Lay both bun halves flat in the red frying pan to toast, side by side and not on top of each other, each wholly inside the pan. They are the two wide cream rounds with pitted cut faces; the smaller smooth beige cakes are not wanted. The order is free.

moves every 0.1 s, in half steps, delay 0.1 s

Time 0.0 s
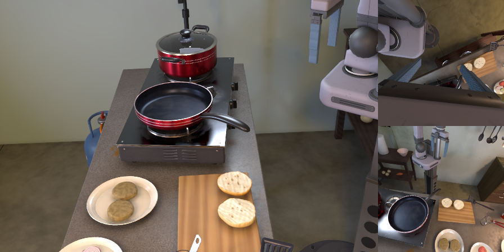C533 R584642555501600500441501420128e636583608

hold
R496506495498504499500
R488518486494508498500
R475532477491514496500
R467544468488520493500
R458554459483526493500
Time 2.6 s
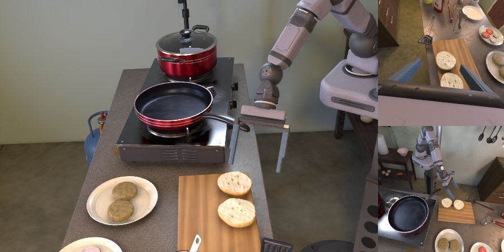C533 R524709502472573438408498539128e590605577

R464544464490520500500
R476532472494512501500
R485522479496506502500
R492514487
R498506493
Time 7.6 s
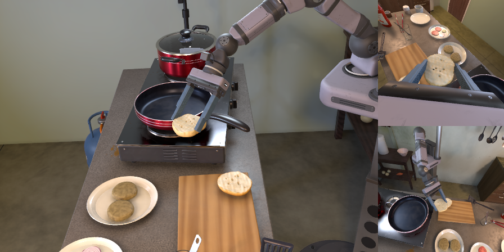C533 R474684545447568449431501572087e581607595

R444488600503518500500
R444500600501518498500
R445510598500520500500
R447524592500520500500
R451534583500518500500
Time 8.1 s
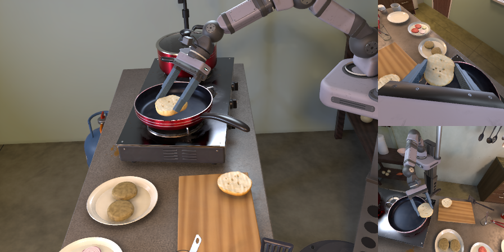C533 R459685571440569459444501583087e574613604

R459544572501514498500
R466546559503514500500
R474548545502512501500
R479546535502508501500
R486542522500506500500
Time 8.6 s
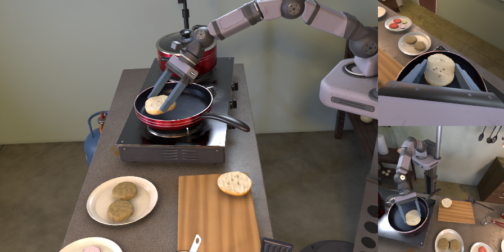C533 R451696585437569466453500588087e568623608

R493536512
R496528505
R500518500502500501532
R501510498
hold
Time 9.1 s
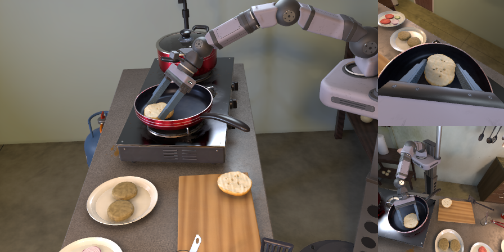C533 R450704588436569468455500589119e566626608

R500500500
hold
hold
R503486502
R508470503500502500500
R516454499499502502500
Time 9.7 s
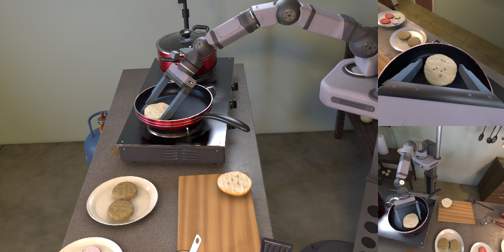C533 R450701588435569468455500590119e568624608

R522444487496502502509
R533440462496504502500
R542446439496504502500
R551458418498502503500
R552472406498502503500
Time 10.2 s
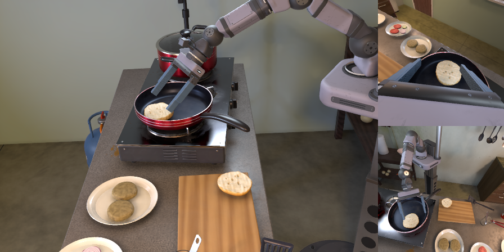C533 R460687576433567468458501591128e577609603

R554486400497502500500
R554496400497502500500
R555502402497502500500
R554506406499502502500
R543506428499502502500
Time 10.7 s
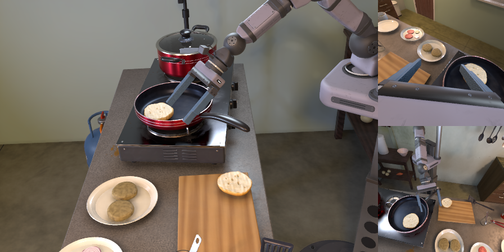C533 R476686548431565469460502592128e587602592

R528506451
R522506464497500500500
R521504465
R523504462499500502500
R536510447499502502500
